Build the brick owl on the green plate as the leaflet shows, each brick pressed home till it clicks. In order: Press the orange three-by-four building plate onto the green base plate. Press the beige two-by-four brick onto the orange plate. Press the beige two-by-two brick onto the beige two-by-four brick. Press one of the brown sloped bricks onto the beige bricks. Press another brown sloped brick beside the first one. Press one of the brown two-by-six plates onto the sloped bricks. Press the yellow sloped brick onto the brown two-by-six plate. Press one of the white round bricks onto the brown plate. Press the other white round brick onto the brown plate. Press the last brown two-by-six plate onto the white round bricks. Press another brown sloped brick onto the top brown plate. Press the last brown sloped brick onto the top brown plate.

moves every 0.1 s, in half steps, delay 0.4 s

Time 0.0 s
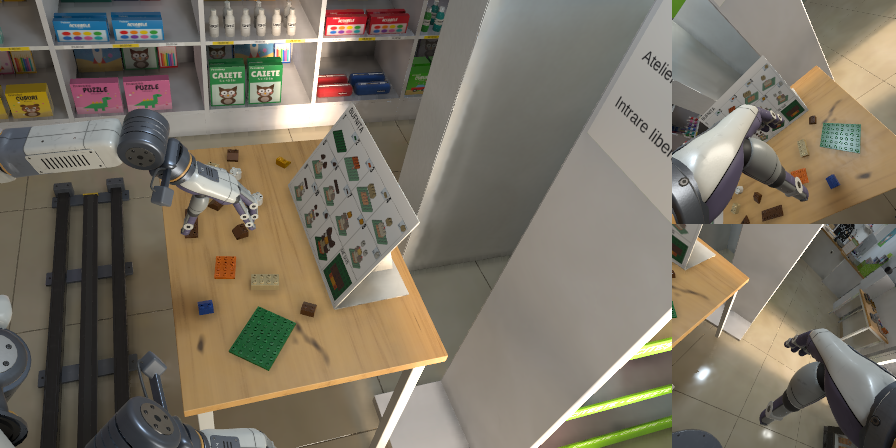C547 R494693312500600500597500526096t515488623i521606624m504606625r487607622l472604602e511633234 L473686416500600500403500474096t515512623i521394624m504394625r487393622l472396602e369657407

hold
B500502500
B500508500
B500517500
B499526500
B499535500
B499542499
B499549499
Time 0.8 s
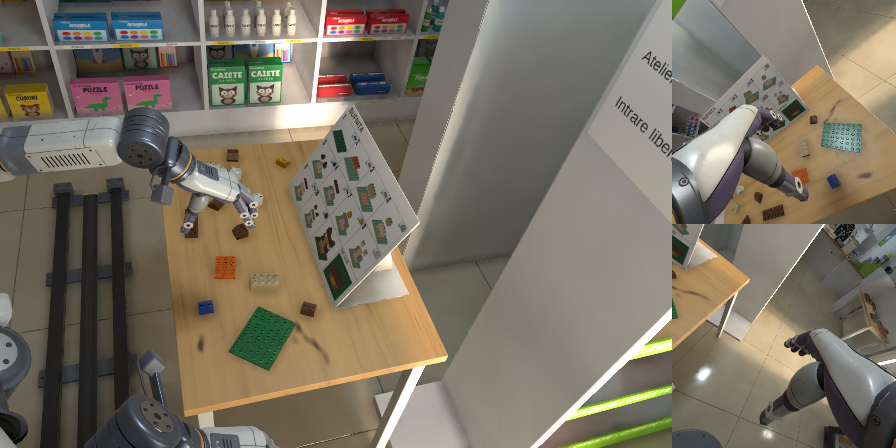C547 R493693316500600500597500526096t515488623i521606624m504606625r487607622l472604602e510633237 L472686420500600500403500474096t515512623i521394624m504394625r487393622l472396602e369657410

B499555499
B499561500
B499565500
B498568500
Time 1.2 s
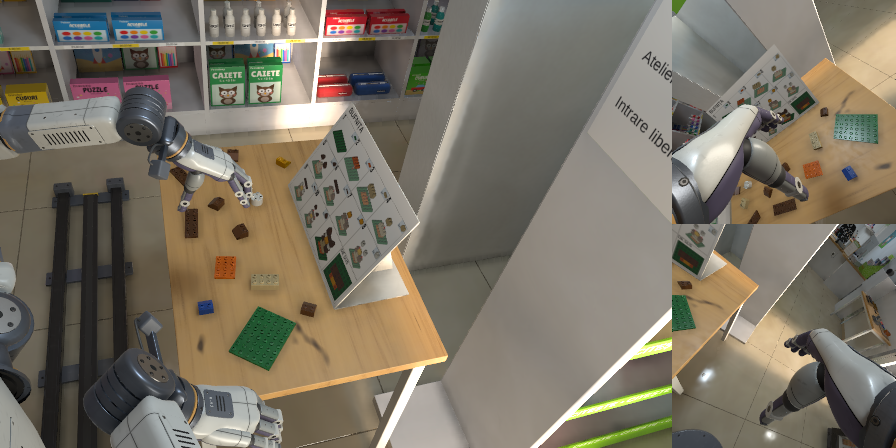C547 R488693331500600500597500526096t515488623i521606624m504606625r487607622l472604602e505633253 L468686435500600500403500474096t515512623i521394624m504394625r487393622l472396602e364657426

B498571499
B499572499
B499573499
B498574499
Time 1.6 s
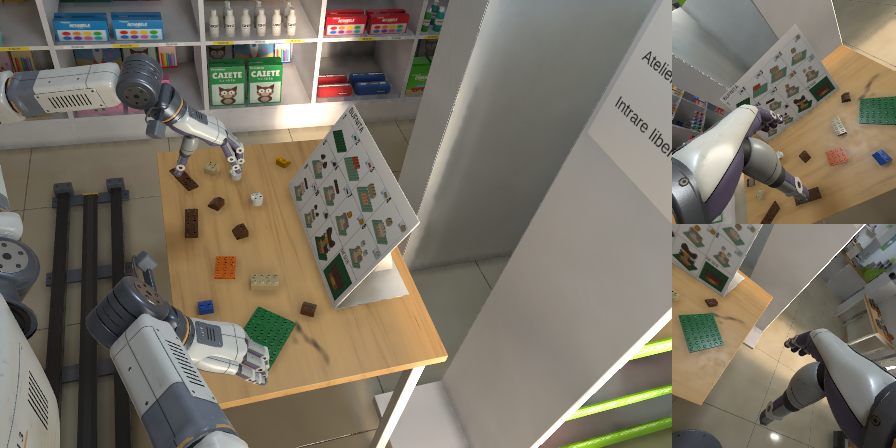C547 R481693357500600500597500526096t515488623i521606624m504606625r487607622l472604602e498633279 L460686461500600500403500474096t515512623i521394624m504394625r487393622l472396602e357657452

B498571500
B498569500
B498564499
B499560499
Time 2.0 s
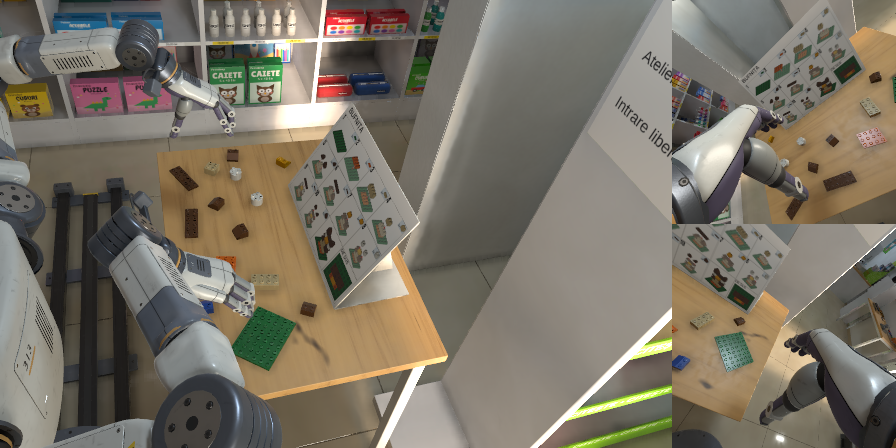C547 R471693390500600500597500525096t515488623i521606624m504606625r487607622l472604602e489633308 L451686494500600500403500475096t515512623i521394624m504394625r487393622l472396602e349657481

B499555500
B498548500
B499542499
B500534499
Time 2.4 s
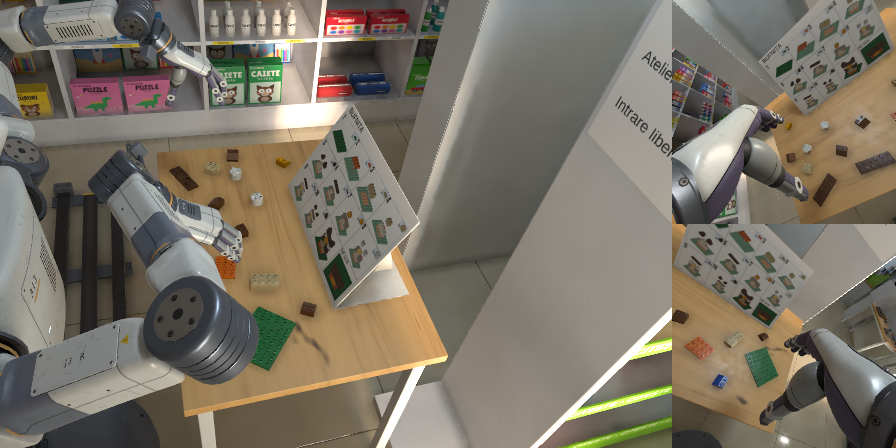C547 R464693416500600500597500525096t515488623i521606624m504606625r487607622l472604602e482632335 L444686520500600500403500475096t515512623i521394624m504394625r487393622l472396602e341657508

B499526500
B499517500
B500509500
hold
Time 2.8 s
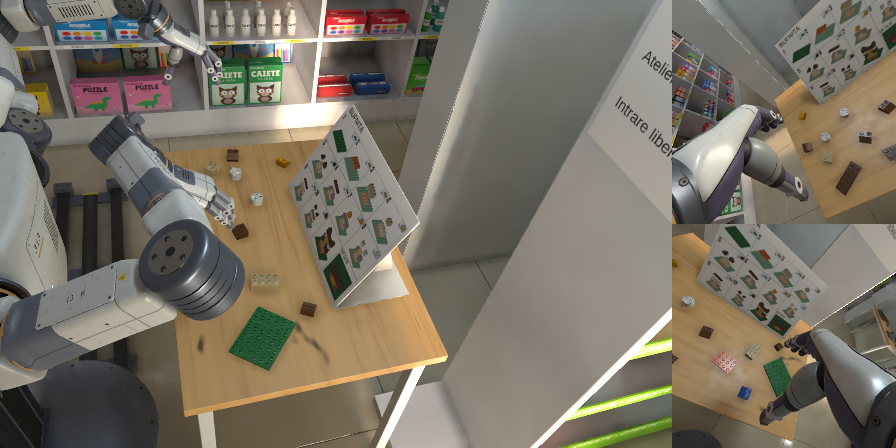C547 R459693432500600500597500525096t515488623i521606624m504606625r487607622l472604602e477632352 L439686536500600500403500475096t515512623i521394624m504394625r487393622l472396602e336657525

hold
hold
hold
hold
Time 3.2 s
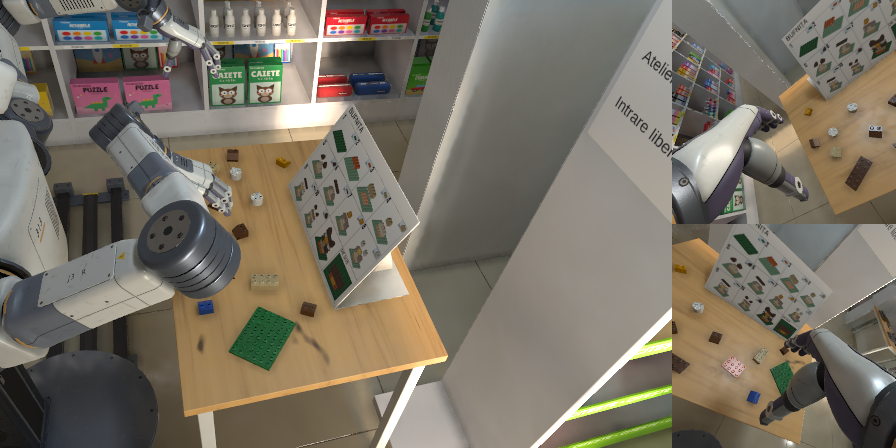C547 R458693435500600500597500525096t515488623i521606624m504606625r487607622l472604602e475632357 L438686539500600500403500475096t515512623i521394624m504394625r487393622l472396602e335657530

hold
hold
hold
Lm500503500
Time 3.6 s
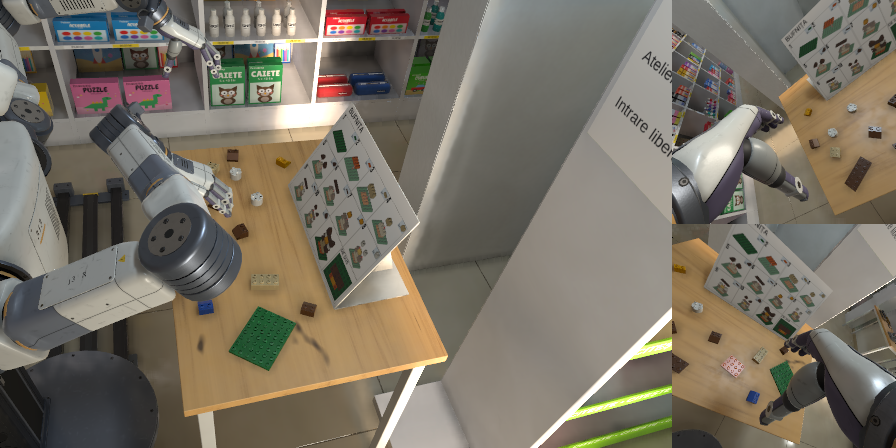C547 R458693435500600500597500525096t515488623i521606624m504606625r487607622l472604602e475633356 L438686539500600500403500475096t515512623i521394624m504394625r487393622l472396602e335657530

Li498500500m500520498r500513502l500503502
Li496500500m500547483r500540494l502524507
Li495500500m502556459r502561468l506556494
Lm502540454r503552450l507561465
Li498500500m502516466r502526453l504539454
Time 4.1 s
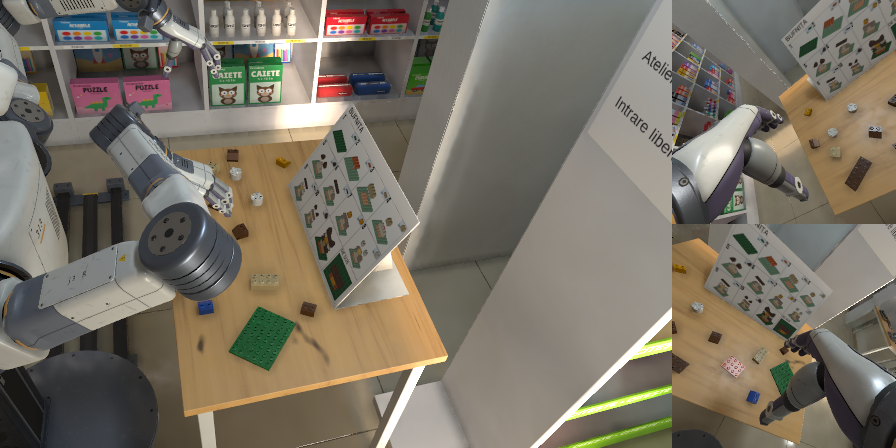C547 R458693434500600500597500525096t515488623i521606624m504606625r487607622l472604602e475633356 L438686539500600500403500475096t515512623i521394624m504399625r487396622l472396603e335657530

Lr501506474l502511464
Ll500500488
Lt500498501i499502501r500500496l501499494
R504500487 L502508495t500488501i499511501
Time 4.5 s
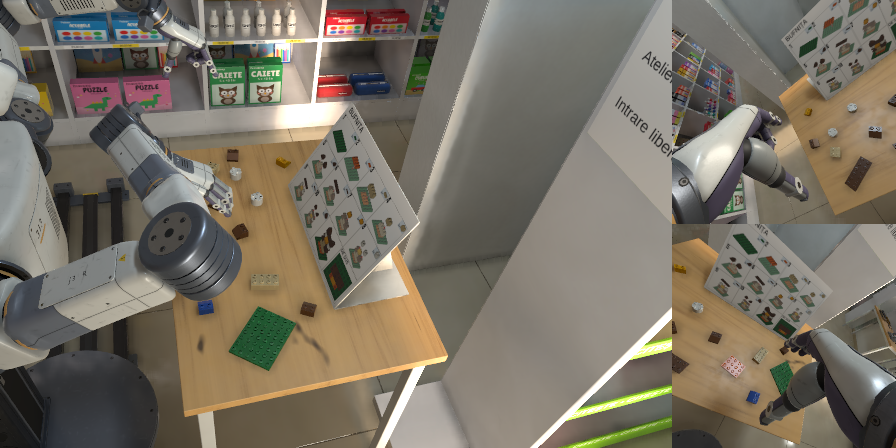C547 R458693434500600500597500525096t515488623i521606624m504606625r487607622l472604602e475633356 L438686539500600500403500475072t515512623i516396624m506456577r490460572l478462569e335657530

R509500466 L506520486i500512501
R519500436 L513534464500502500500t500487501i500512499
R528500407 L521548440500504500500i500511490
R535500385 L529558417500506500500t500497498i501514483
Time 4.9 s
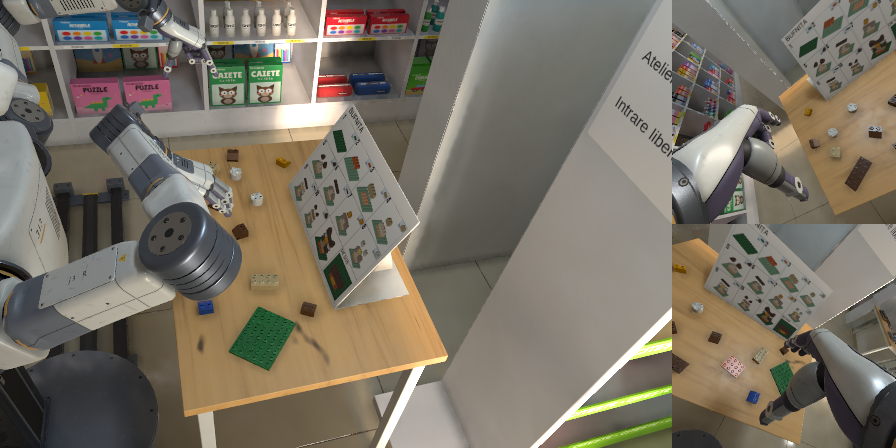C547 R459693434500600500597500525096t515488623i521606624m504606625r487607622l472604602e475633355 L438687539500600500403500475068t515510624i515399625m506456575r490460566l479461560e335657530

R537500371 L534566401500506500500t500494493i501511484
R539500367 L537568393500506500500t500490486i500503493
R540500364e447550329 L538568390500506500500t500489484i500502498
R540500364e427558333 L539568392500506500500t500492490i500500499
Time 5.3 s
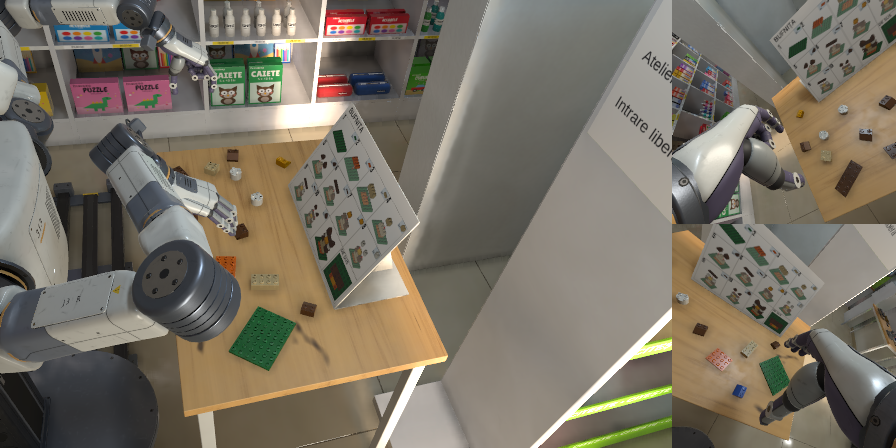C547 R465693413500600501597500525096t515488623i521606624m504606625r487607622l472604602e476636335 L443698525500600500402500478044t515496624i516420613m506456575r490460566l479461560e337658531

R538500365e408568345 L537566393500506500500t500494502i502509496m500501498r500499499l500500499
R539502367e394580361 L537566393500506500500t500501500i500501499m500501500r500499500l501500500
R539502367e381584379 L538566395500506500500t500498499i501504499m500500499l500500499
R537500371e377578402 L539570392500506500500t499504497i499496501m500500501r500500501l500500501e629614483
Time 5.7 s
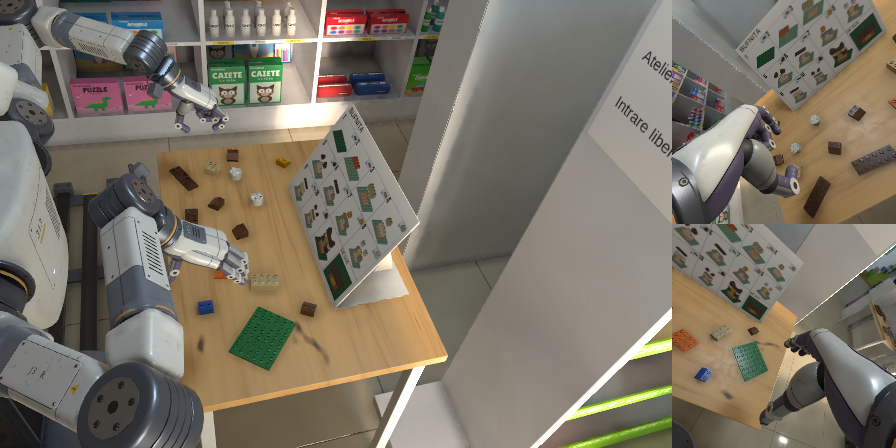C547 R472693388500600501597500525096t515488623i521606624m504606625r487607622l472604602e466646299 L450710505500600500402500481030t516485609i516423608m506456575r490460566l479461560e352669538

R535498376 L538570390500506500500t499500500i500501500l500500501
R530498397 L538568395500506500500t501493499i501506498m500500498r500500498l500500498
R526500412 L536572396500506500500t501486498i502512496m500500497r500500497l501500497
R519502436 L533570407500506500500t500502499i499496501m500500499r500500499l501500499
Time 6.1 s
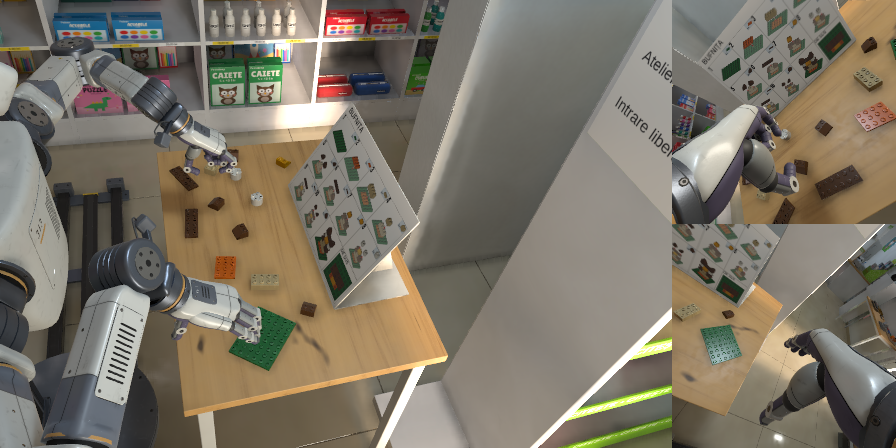C547 R481693357500600501597500525096t515488623i521606624m504606625r487607622l472604602e442663273 L459726480500600500401500486028t515484609i517426607m506457574r490460566l479461559e378694539

R513500455 L529566417500506500500t500505498m500500502r500500502l500500502
R508498476 L522560434r500500502l500500502
R504500491 L516554453t501502498
L509544473499502498500
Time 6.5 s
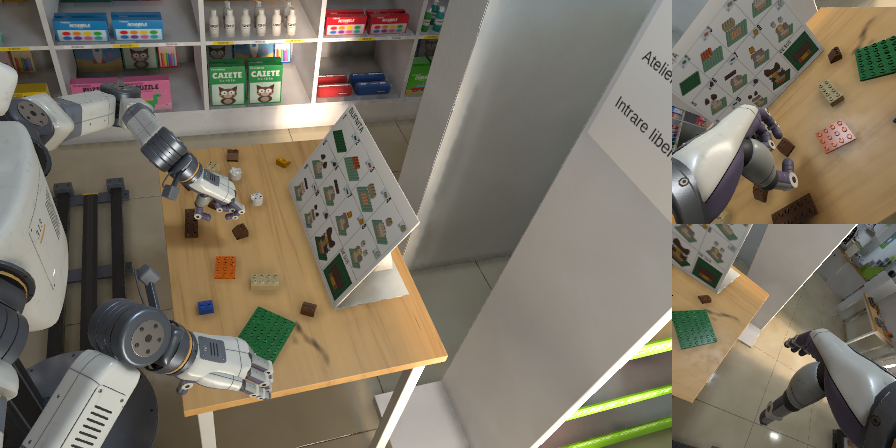C547 R486693340500600500597500525096t515488623i521606624m504606625r487607622l472604602e426673265 L467741459500600500400500490020t516478609i517430606m506457572r490460564l479461558e399713528

R500500500 L503532489
L501516497
L500506500500500500500
hold
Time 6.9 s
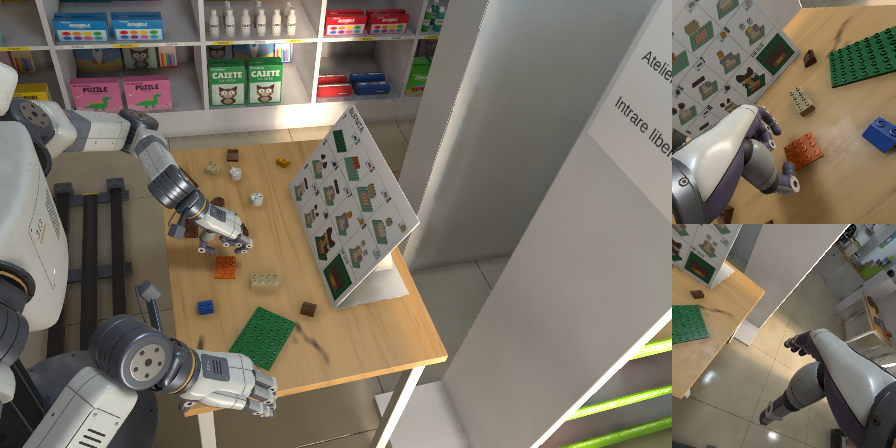C547 R487693338500600500597500525096t515488623i521606624m504606625r487607622l472604602e423674265 L470751450500600500400500492028t516482607i516423607m506457574r490460566l479461559e405722519

hold
L501510502
L499520503
L498526501e492500502
L500524500
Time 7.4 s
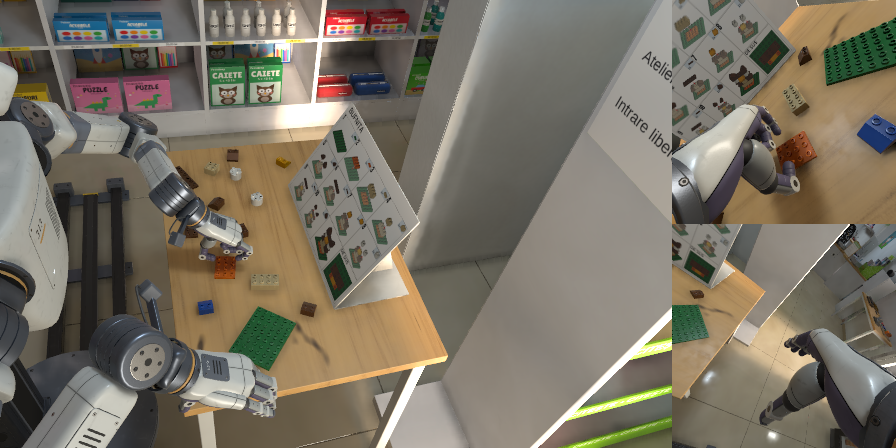C547 R487693338500600500597500525096t515488623i521606624m504606625r487607622l472604602e423674265 L470753450500600500400500492028t517482607i516423607m506457574r490460566l479461559e404723519

L501518502
L500514500
L500506500
L500502500
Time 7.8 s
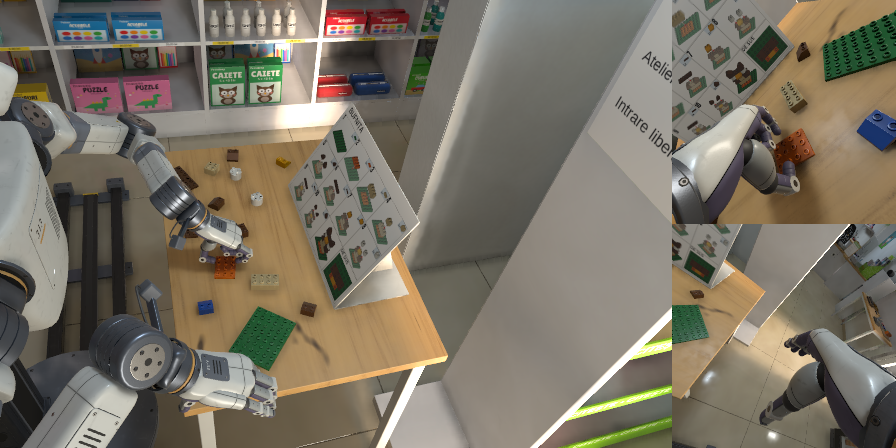C547 R487693338500600500597500525096t515488623i521606624m504606625r487607622l472604602e423674265 L470757450500600500400500492028t517482607i516423607m506457574r490460566l479461559e403723519

hold
hold
Lt500495500i500505500
hold
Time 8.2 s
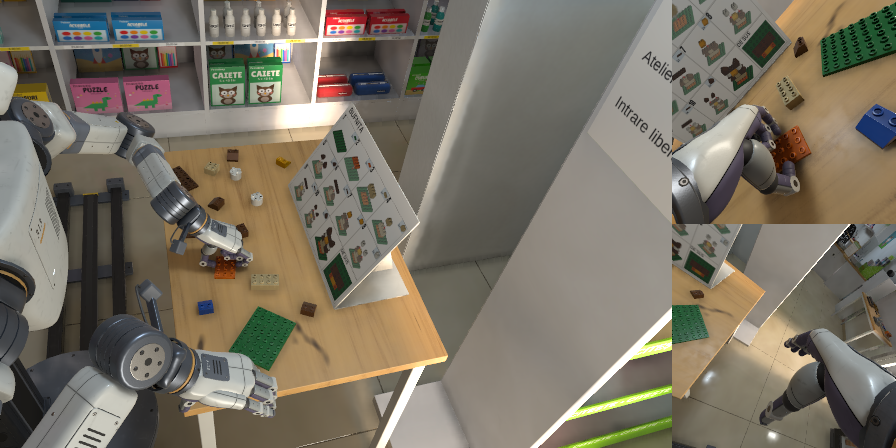C547 R487693338500600500597500525096t515488623i521606624m504606625r487607622l472604602e423674265 L470759450500600500400500492028t517482606i516423607m506457574r490460566l479461559e402724519

hold
Li500505500
hold
Lt500501500i500505500
Li500501499
Lt500497498i501504498m500500498r500500498l500500498
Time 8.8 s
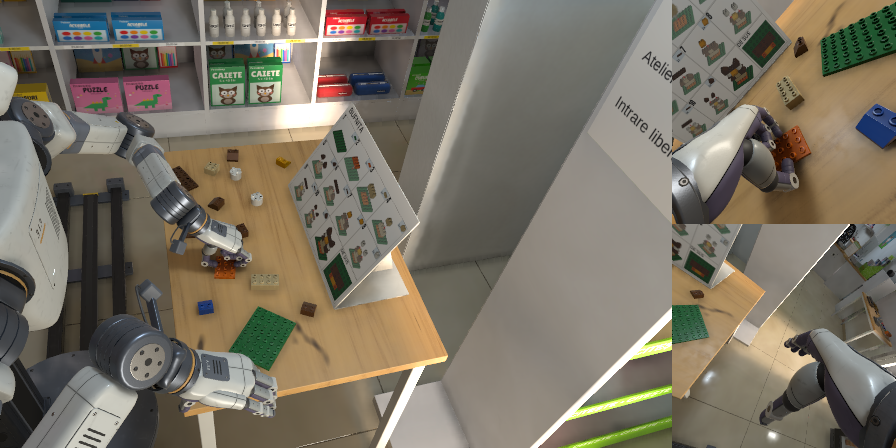C547 R487693338500600500597500525096t515488623i521606624m504606625r487607622l472604602e423674265 L470759450500600500400500492021t516478606i517428607m506457574r490460566l479461559e402724519

Lt500492498i501507497m500500497r500500497
Lm500500497l501500497
L500492500t501491497i502510496m500500497r500500497
L501480497m500500497r500500497l501499498
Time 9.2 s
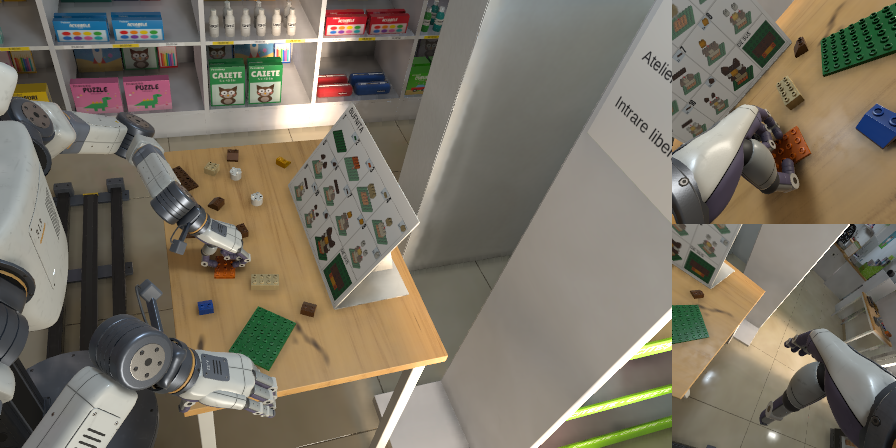C547 R487693338500600500597500525096t515488623i521606624m504606625r487607622l472604602e423674265 L470759450500600500400500492020t517479607i517431607m506456574r490460565l479461559e402724519

L510466481500506500500m500500497l501499498
L524460456500516500500t501491497m500500497r500500497l500500498
L542460429500524500500m500500497l500500498
L552472405500530500500
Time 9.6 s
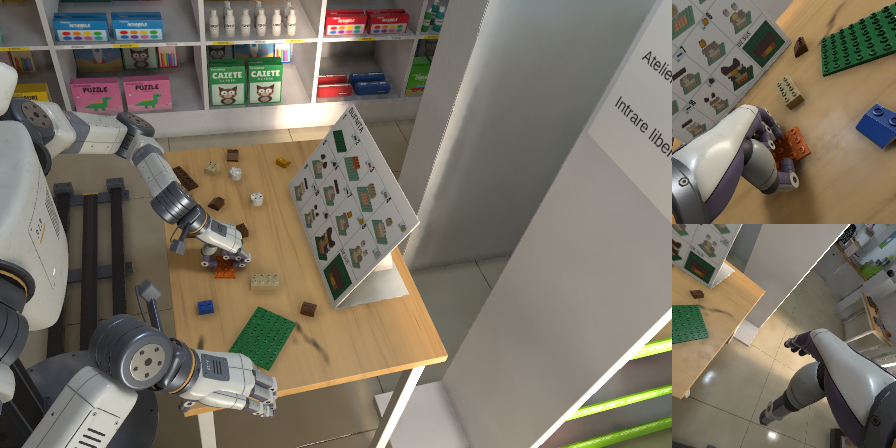C547 R487693338500600500597500525096t515488623i521606624m504606625r487607622l472604602e423674265 L470758450500600500400500492020t517478607i517430607m506456570r490460562l479461556e403724519

L559484393500532500500m500500497r500499498l500499498e589498429
L561492387500534500500
L558498395500534500500
L552506405499532498500m500499498r500499499l500499499
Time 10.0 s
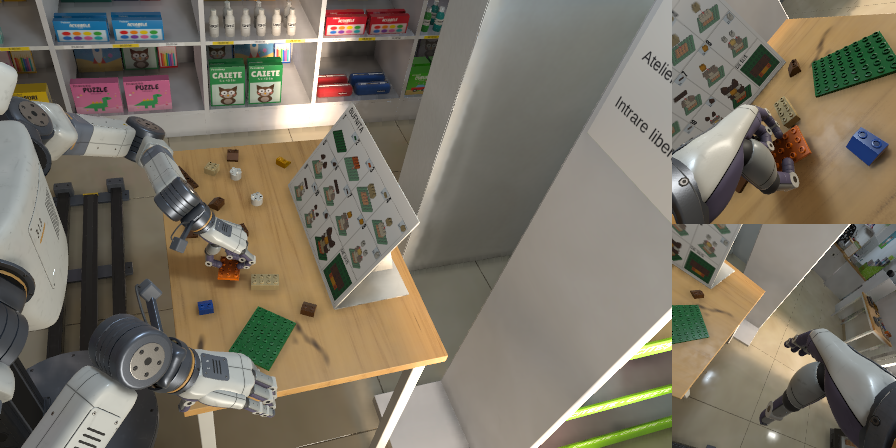C547 R487693338500600500597500525096t515488623i521606624m504606625r487607622l472604602e423674265 L477750437500600500400500508020t517478607i517430608m506456566r490460559l479460553e416724511

L545512422499526498500
L535518437499520498500
L524522459499512498500r499499499
L510524481499506498500
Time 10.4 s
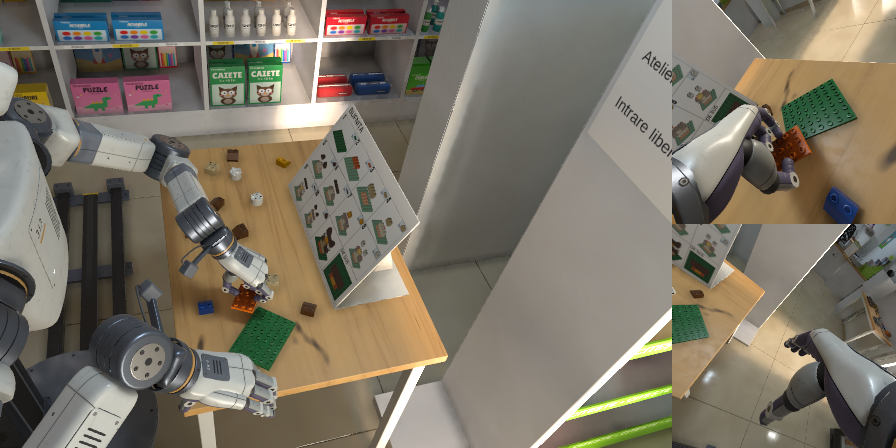C547 R487693338500600500597500525096t515488623i521606624m504606625r487607622l472604602e423674265 L489749415500600500405499531020t517478607i517430608m506456564r490459557l478459552e432723495

L503518496
hold
hold
hold
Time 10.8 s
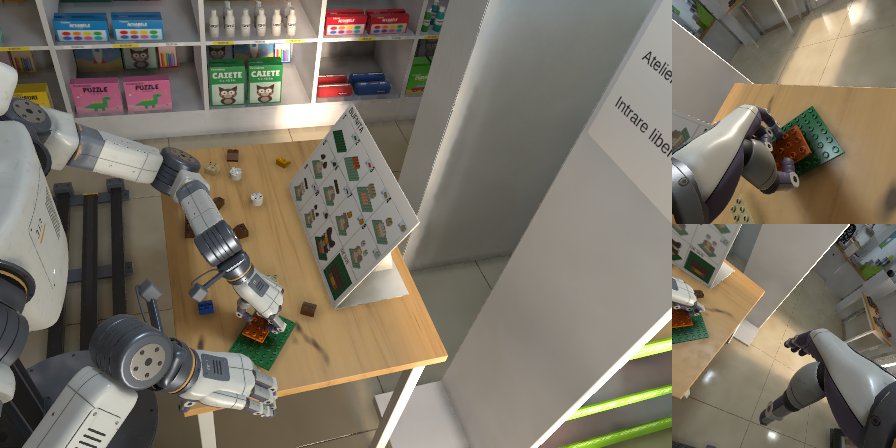C547 R487693338500600500597500525096t515488623i521606624m504606625r487607622l472604602e423674265 L495753405500600501409500541020t517478607i517430608m506455563r490458556l478458551e436723488

L499504503498500501500
L499506503499500503500
L499508503499500503500
L499508498
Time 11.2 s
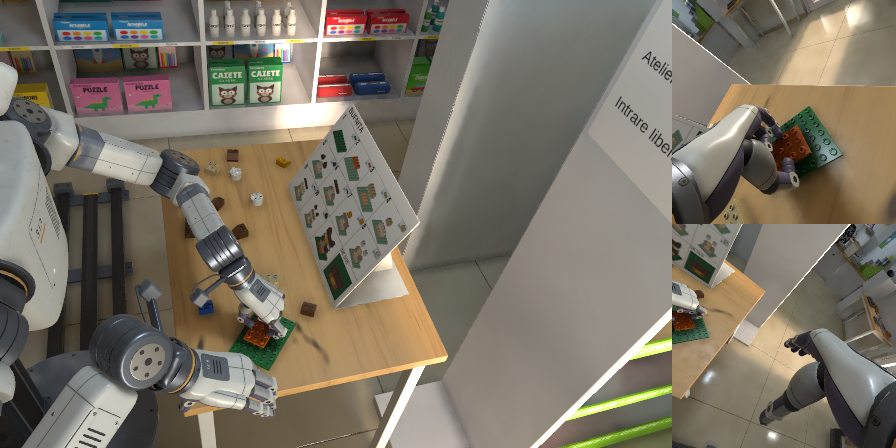C547 R487693338500600500597500525096t515488623i521606624m504606625r487607622l472604602e423674265 L495754405501600500409500541020t517478607i517430608m506455563r490458556l478458551e435724488

L500508500
L500506500
L500506500
hold
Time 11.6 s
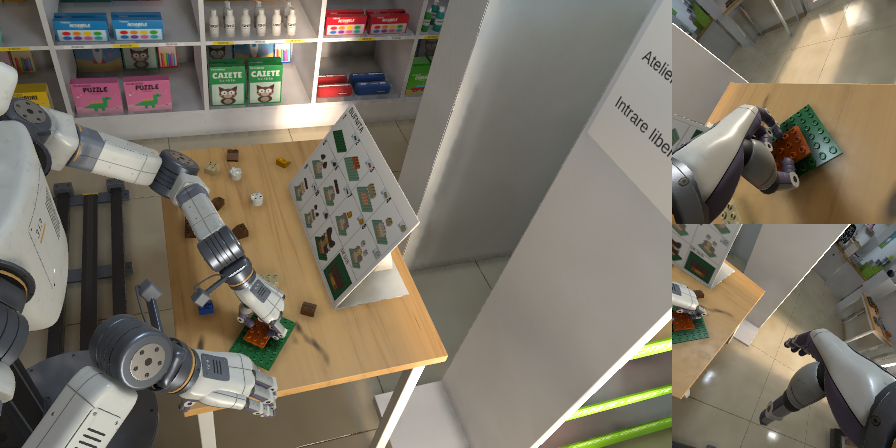C547 R487693338500600500597500525096t515488623i521606624m504606625r487607622l472604602e423674265 L495756406499600500409499541020t517478607i517430608m506455563r490458556l478458551e434724488

L500506500
hold
hold
L500502500
L500498500
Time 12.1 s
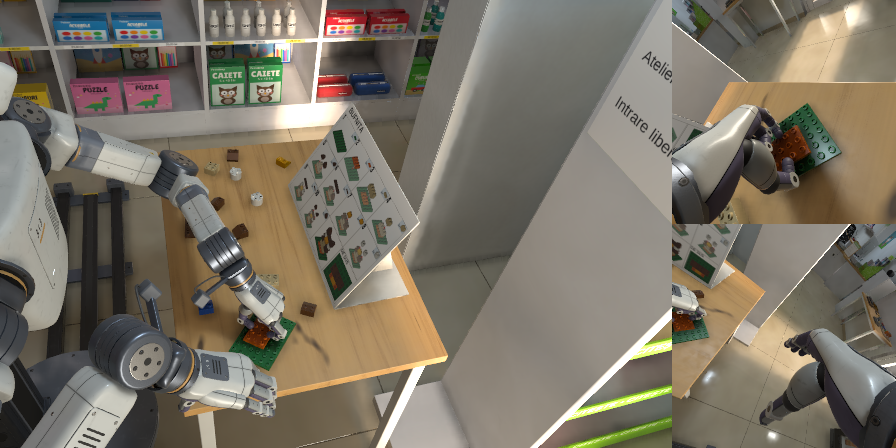C547 R487693338500600500597500525096t515488623i521606624m504606625r487607622l472604602e423674265 L495756406499600499409500541020t517478607i517430607m506455563r490458556l478458551e434725488

L499498498
L498498496500502500500
L499500498
L500502500e502496504
L500504500e502496504
L500504500
hold
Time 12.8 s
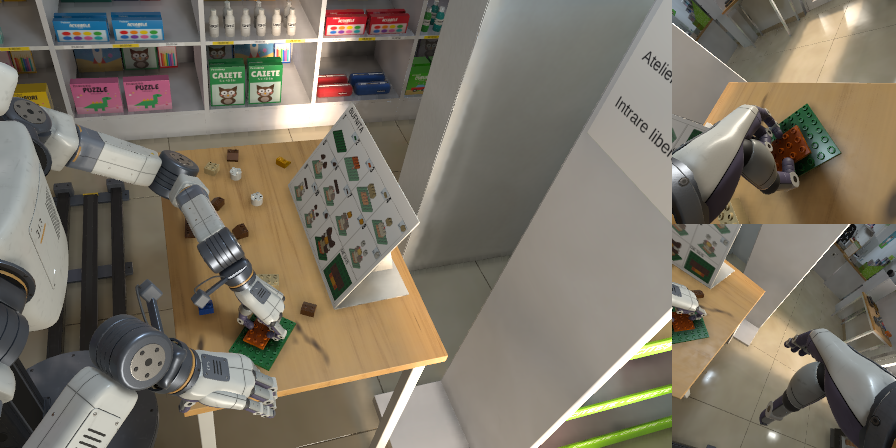C547 R487693338500600500597500525096t515488623i521606624m504606625r487607622l472604602e423674265 L494756405499600499409499542020t517478607i517430607m506455563r490458556l478458551e434725488

hold
L500508500
L500514500
L500520500
L500524500
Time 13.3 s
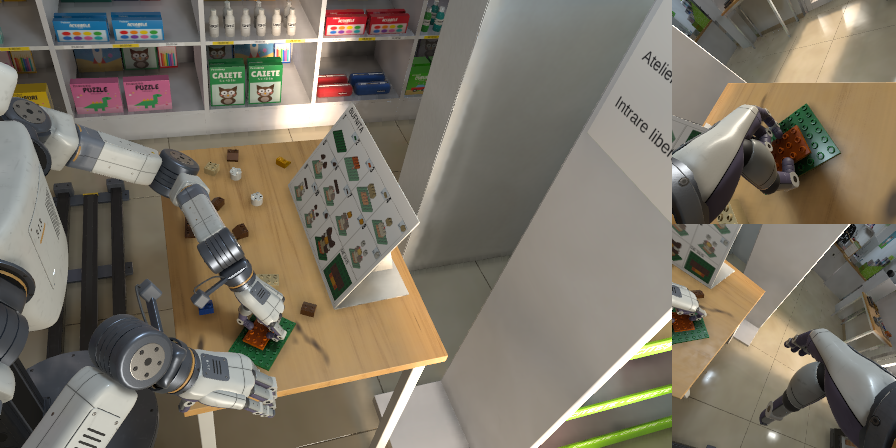C547 R487693338500600500597500525096t515488623i521606624m504606625r487607622l472604602e423674265 L494756405499600499409500542020t517478607i517430607m506455563r490458556l478458551e435724489

L500530500
L500534500
L500538500
L500544500
L500546500
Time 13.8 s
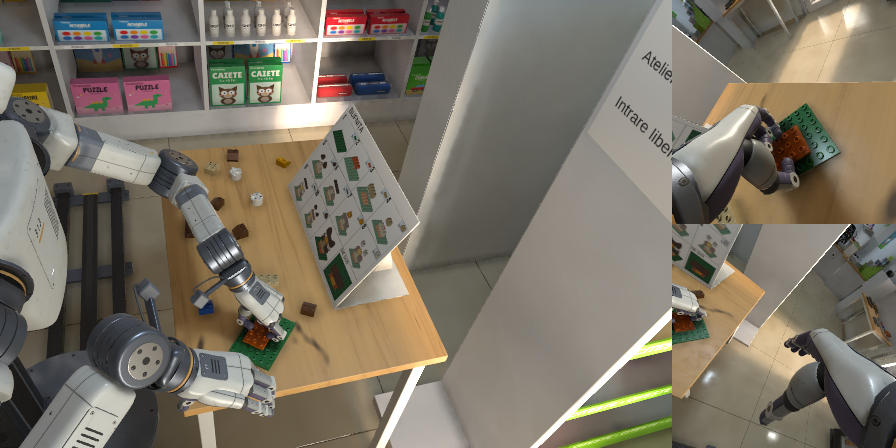C547 R486693338500600500597500525096t515488623i521606624m504606625r487607622l472604602e423674265 L494757405500600499409501542020t517478606i517430606m506455563r490458556l478458551e434725489

L500548500
L502550499506500511500
L502550499508500516500
L502548499507500514500
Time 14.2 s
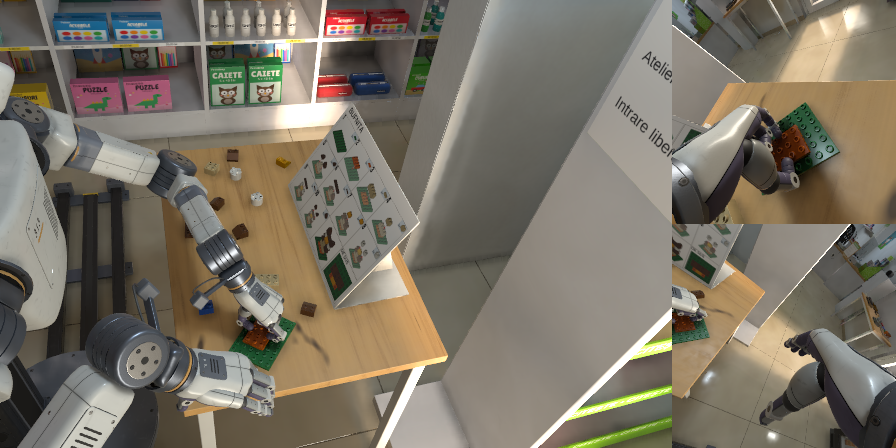C547 R486692338500600500597500525096t515488623i521606624m504606625r487607622l472604602e423674265 L494758405501600498409501542021t517478605i517430605m506455563r490458556l478458551e434725489

L500546500
L498538501
L498530501503498501500
L498522501501498497500
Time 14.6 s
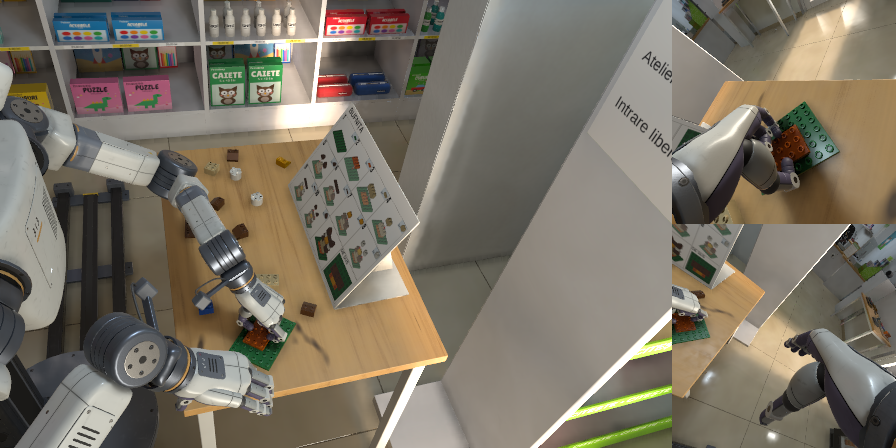C547 R486692338500600500597500525096t515488623i521606624m504606625r487607622l472604602e423674265 L495758405496600500409496542021t517479605i517430604m506455563r490458556l478458551e435724487

L498514501501500497500
L498508501499500498500
L500502500498500496500
L500500500
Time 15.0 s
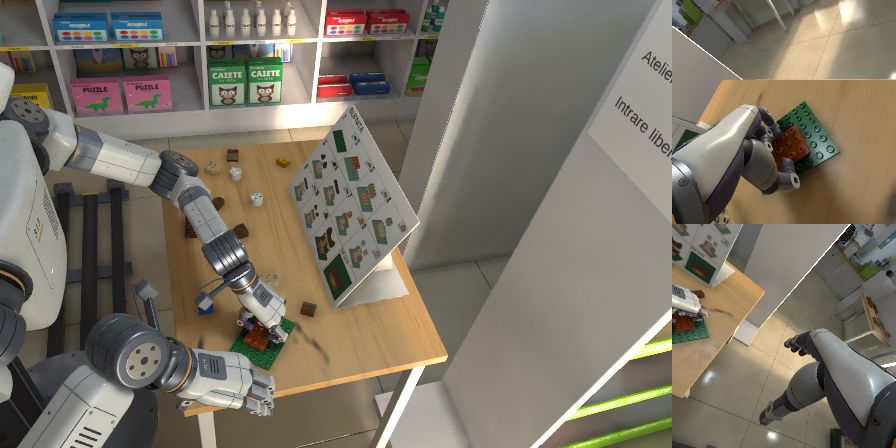C547 R486693338500600500597500525096t515488623i521606624m504606625r487607622l472604602e423674265 L495758405496600500409497542021t517479605i517430605m506455563r490458556l478458551e435724488

hold
hold
Lt500495499i501506499
L500500500t500500499i500501500
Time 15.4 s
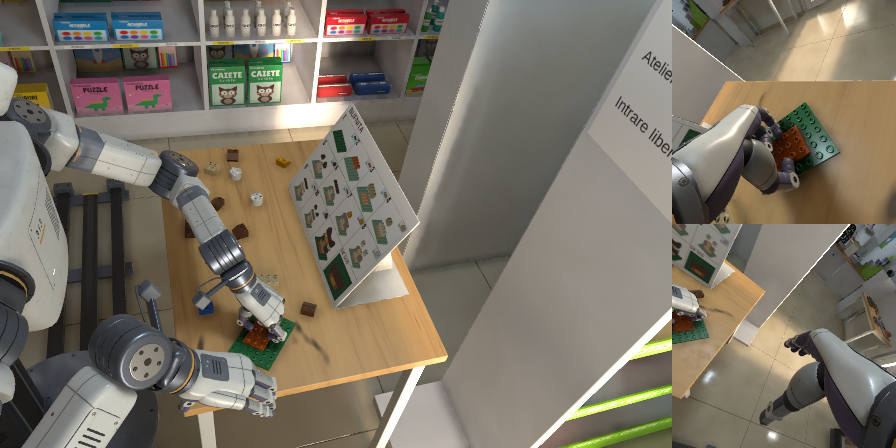C547 R487693338500600500597500525096t515488623i521606624m504606625r487607622l472604602e423674265 L494758405499600499409499542020t517478607i517430607m506455563r490458556l478458551e434725488

L500498500t500502500i500498500
L500494500t500503500i500497500
L500482500
L500468504500504500500t500501500m500501504r500500503l500501501
L499464525500522500500i499499500m500502507r500501504l501503503
L501468549500542500500i499499500m500502508r501503505l501502505e494460562
L502474569500558500500m500500506r500501505l501501503
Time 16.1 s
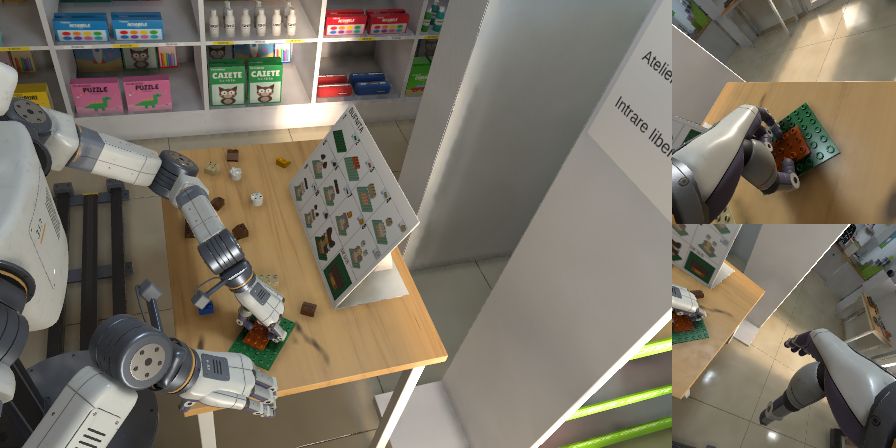C547 R487693338500600500597500525096t515488623i521606624m504606625r487607622l472604602e423674265 L494757405499600499409499542023t517480607i517428607m506455563r490458556l478458551e435724488

L500478579500566500500m500499505r500501504l500500502
L499484581499570498500r500499503l500500502
L501488580499570498500r500500502
L503492575500566500500r500500502
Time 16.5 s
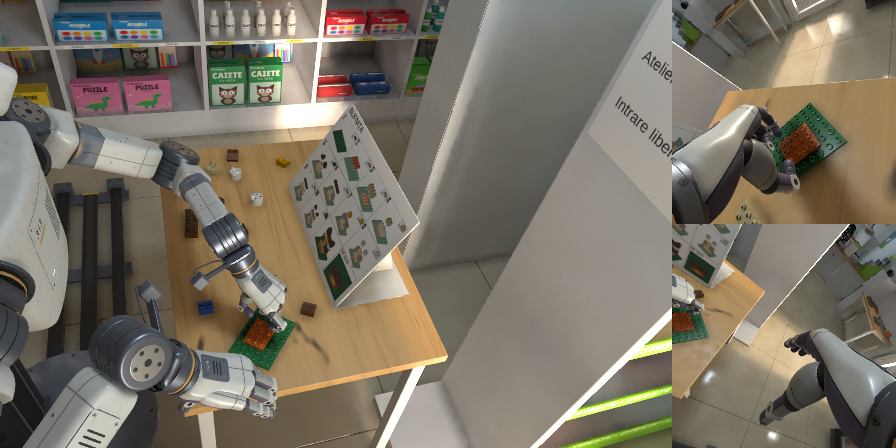C547 R487693338500600500597500525096t515488623i521606624m504606625r487607622l472604602e423674265 L494750412499600500420499559023t517480607i517427607m506458570r490460561l479461555e434717499

L501496567500558500500l501500502
L500502552500548500500
L499508541500538500500
L499516525500524500500l500500501
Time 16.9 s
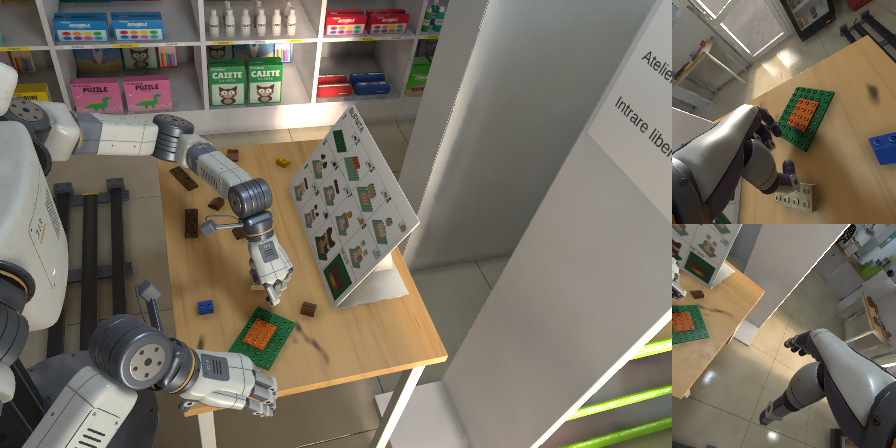C547 R487693338500600500597500525096t515488623i521606624m504606625r487607622l472604602e423674265 L494746429500600500458500591024t517480607i517427607m506456574r490460565l478461557e430710509

L499520512500510500500
L499514503
L500506500
hold
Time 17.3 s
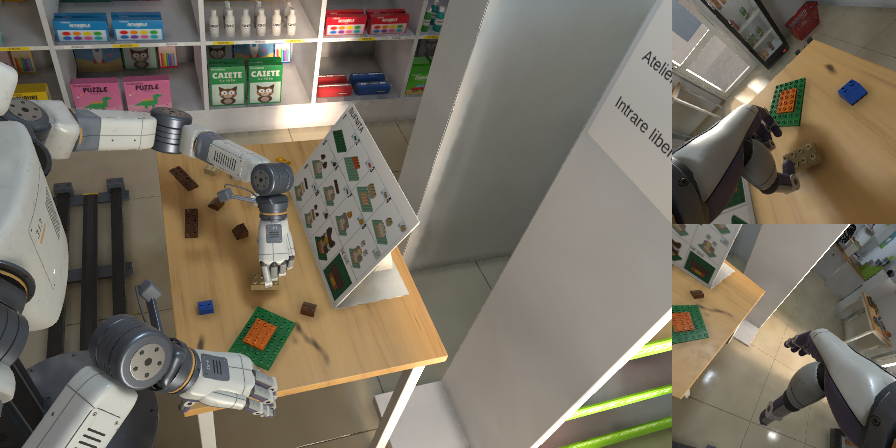C547 R487693338500600500597500525096t515488623i521606624m504606625r487607622l472604602e423674265 L494748440500600500490500599024t517480607i517427607m506456574r490460566l479461559e429709510

hold
L499510498t499498500i500501500
L500522496500502500500t500495499i501504499m500500499r500500499l500500499
L498528496t500498500i500501500m500500501r500500501l501500500
L499526498t500496499i500504499m500500499r500500499l500500499
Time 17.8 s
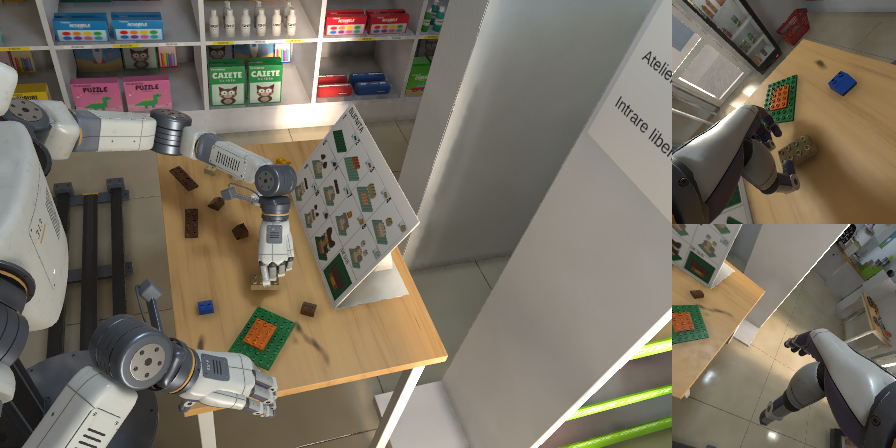C547 R487693338500600500597500525096t515488623i521606624m504606625r487607622l472604602e423674265 L494749440500600500491500600024t517480607i517427607m506456574r490460566l479461560e429710510

L500520500t500498500i500502501m500500501r500500501l500500501
L500512500i500503500m500500499r500500499l500499500
Li500501501m500500501r500500501l500500501
L500502500t500499499i500503499m500500499r500500499l501500500
